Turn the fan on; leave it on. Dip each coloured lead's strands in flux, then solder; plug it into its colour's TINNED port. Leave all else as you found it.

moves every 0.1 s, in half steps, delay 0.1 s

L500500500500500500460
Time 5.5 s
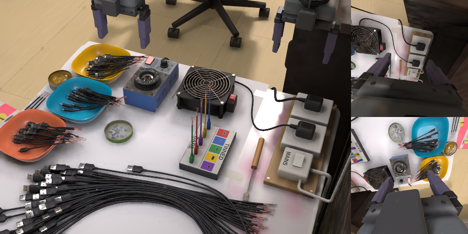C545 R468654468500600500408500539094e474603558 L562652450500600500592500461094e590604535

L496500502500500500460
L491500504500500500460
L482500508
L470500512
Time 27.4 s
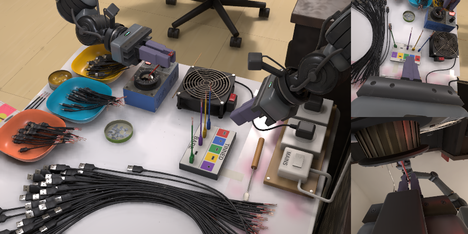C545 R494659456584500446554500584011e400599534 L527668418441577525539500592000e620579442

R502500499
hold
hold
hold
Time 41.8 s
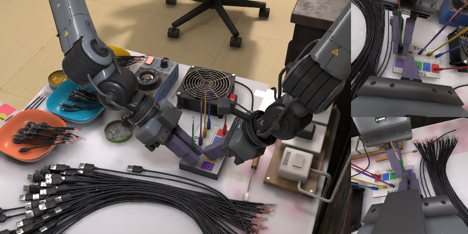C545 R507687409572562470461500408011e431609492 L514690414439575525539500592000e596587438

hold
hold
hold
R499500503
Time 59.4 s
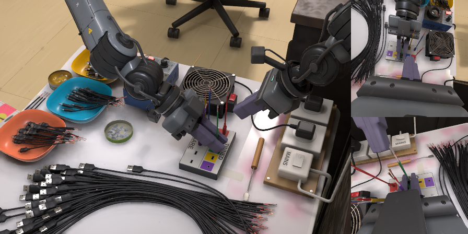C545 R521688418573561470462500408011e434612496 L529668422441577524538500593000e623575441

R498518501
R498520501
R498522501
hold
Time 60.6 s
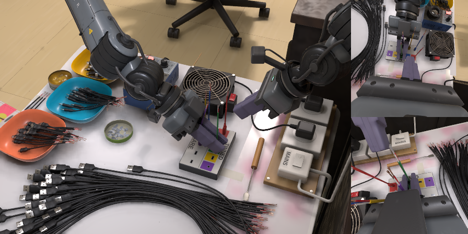C545 R521689418573561470462500408011e434612496 L529668422441577524538500593000e623575441

R498512501
R498520501
R498524501
R498528501
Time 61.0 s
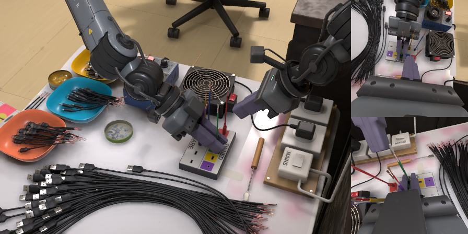C545 R521689418574561470462500407011e435612496 L528668422441577524538500593000e623575441

hold
hold
R498522501
R498514501e498498496
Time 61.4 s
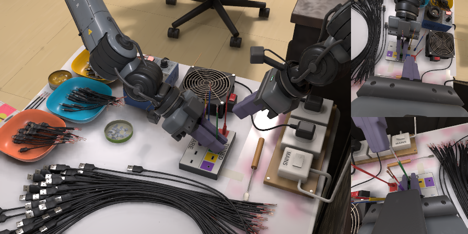C545 R521689418574560470462500407011e435612496 L528668422441577524538500593000e623575441

R498508501
R498504501
R498502501
hold
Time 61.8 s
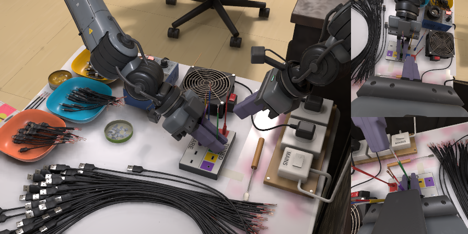C545 R521689418573561470462500408011e434612495 L529668422441577524538500593000e623575441

hold
hold
hold
hold
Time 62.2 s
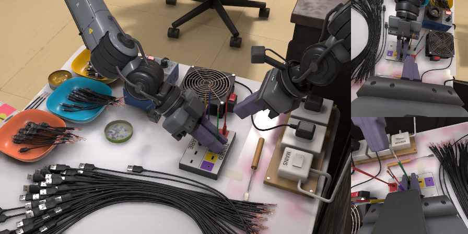C545 R521689418573562470462500408011e434612495 L529668422441577524538500593000e623575441

hold
hold
hold
hold
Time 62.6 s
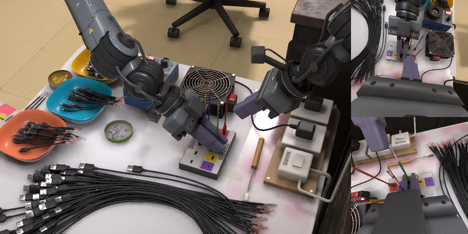C545 R521689418573561470462500408011e434612495 L529668422441577524538500593000e623575441

hold
hold
hold
hold
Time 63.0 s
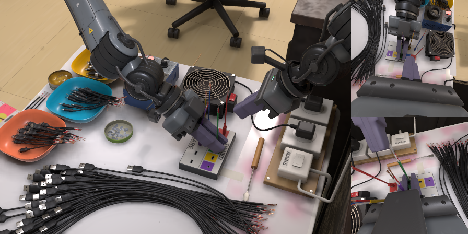C545 R521689418573561470462500408011e434612495 L529668422441577524538500593000e623575441

hold
hold
hold
hold
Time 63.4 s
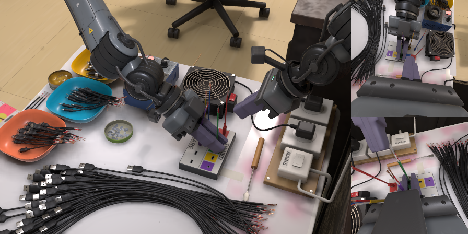C545 R521689418573561470462500408011e434612495 L529668422441577524538500593000e623575441

hold
hold
hold
hold
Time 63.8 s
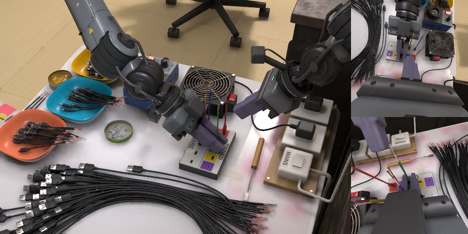C545 R521689418573561470462500408011e434612495 L529668422441577524538500593000e623575441

hold
hold
R498502501500500500510
R498502501500500500505
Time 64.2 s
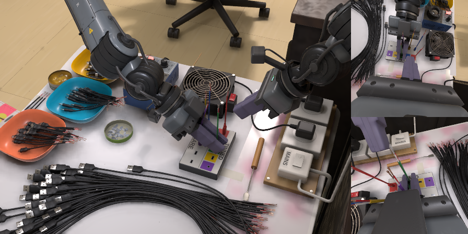C545 R521689418573561470462500408011e434612495 L529668422441577524538500593000e623575441

hold
hold
hold
hold
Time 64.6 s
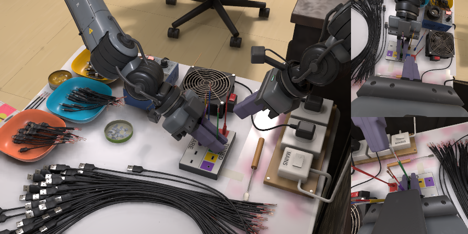C545 R521689418573561470462500408011e434612495 L529668422441577524538500593000e623575441

hold
hold
hold
R493492505 L498512501
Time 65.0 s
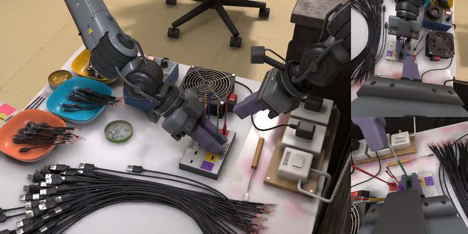C545 R520689418573561470462500408016e434612495 L529668422441577524538500593000e623575441

R482484508 L494528502
R469482513 L483548507
R463484515 L474562511
R466490512 L471564514
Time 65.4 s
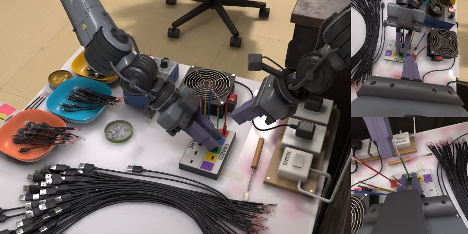C545 R517686420573562470462500408016e429611498 L527674423441577525538500592000e620578441

R473498509 L469556513
R485502506 L472544510
L480532508
L489518505
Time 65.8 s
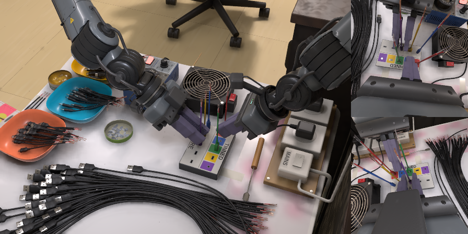C545 R511685422573562470462500408016e424610501 L521686425441577525538500592000e611585441

hold
hold
hold
hold
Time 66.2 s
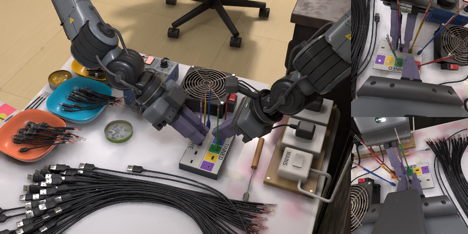C545 R511685422573561470462500408016e424610501 L519688426441577524538500592000e609587442

R500506500 L496508502
R504512498 L496518502
R504514498 L499522503
R502514499 L503522503
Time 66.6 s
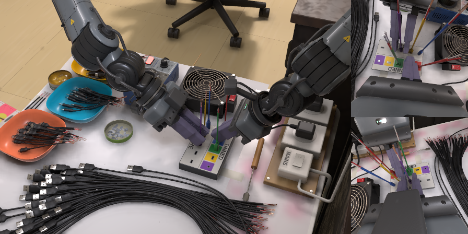C545 R511687422573561470462500408016e425611501 L519690426441577525538500592000e608588442

R497508499 L503524503
hold
R498500501
R498500501500500500484
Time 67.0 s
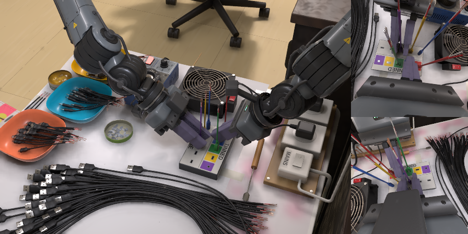C545 R512688421573561470462500408016e427611500 L519690426440576525539500592000e607588442

hold
hold
hold
hold
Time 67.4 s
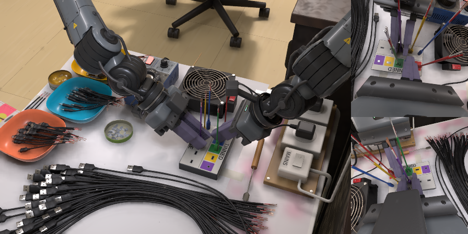C545 R512689421573561470462500408012e427611500 L519690426440576526539500592000e607588442

hold
hold
hold
hold
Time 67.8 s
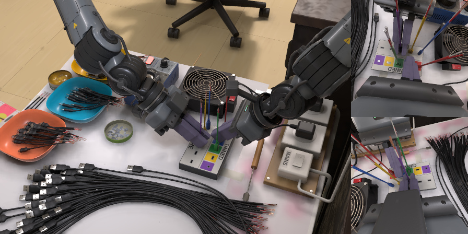C545 R512689421573561470462500408008e427611500 L519690426440576526539500592000e607588442

R498498501
R498494501
R500490500
R500486500
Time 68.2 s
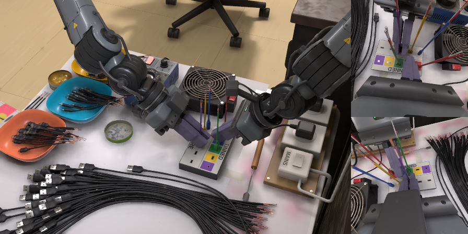C545 R512689422573562470462500408008e427611500 L519690426440576526539500592000e607588442

R500480500
R500476500
R500474500
hold
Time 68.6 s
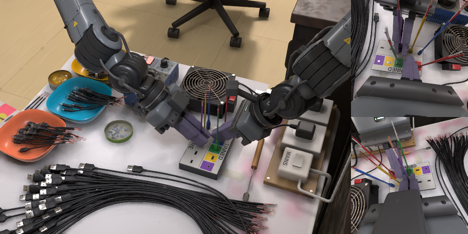C545 R512687422572562470461500408008e426611500 L519690426440576525539500592000e607588442

R497498503
hold
hold
hold
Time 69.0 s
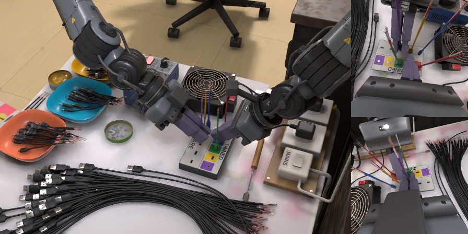C545 R512685421573561470462500408008e425610501 L519690426440576526539500592000e607588442

hold
R496502502
R494502502
hold
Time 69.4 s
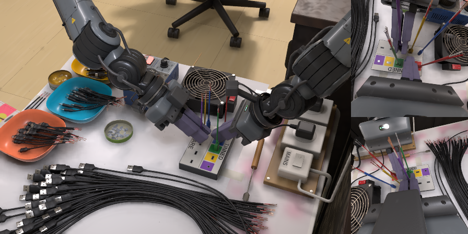C545 R512685421573561470462500408008e425610501 L519690426440576526539500592000e607588442

hold
hold
R499500503
hold
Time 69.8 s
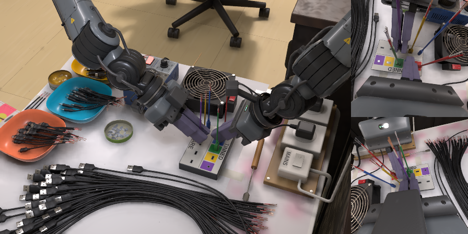C545 R512685421573561470462500408008e425610501 L519690426440576526539500592000e607588442

R496498502 L503522503
R491484504 L505514502
R483466507 L507502501
R463446515498498501500 L514486498
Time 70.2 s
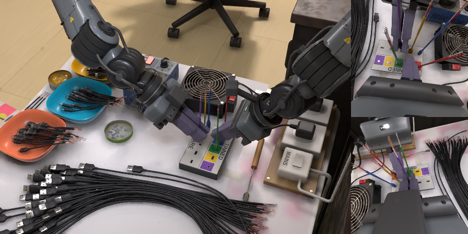C545 R511683422573561470462500408008e424610501 L519690426440576525539500592000e608588442

R445428523494496500500 L521470493
R430422529477486501500 L525458487
R424424530458474502500 L529454486
R424442536442466507500 L525454481
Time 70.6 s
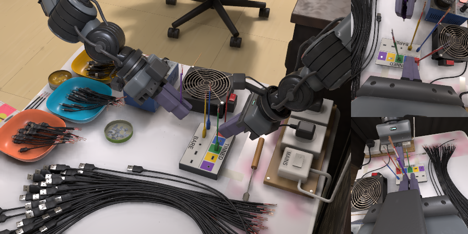C545 R500669427573560468466492406008e410604509 L523684425441577524538500593000e613584442

R429460538428464510500 L517454473
R434478540419462514500 L504454468
R436492544414462516500 L494456466
R436498544413466519500 L492466471
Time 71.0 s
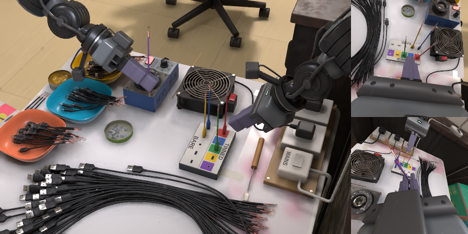C545 R484659435578548461494444418008e395593522 L527674419441577524538500593000e618578440

R436498544412472522500 L493476479
R439498545410474524500 L495488489
R439498545409478525500 L498496496
R438498543408482528500
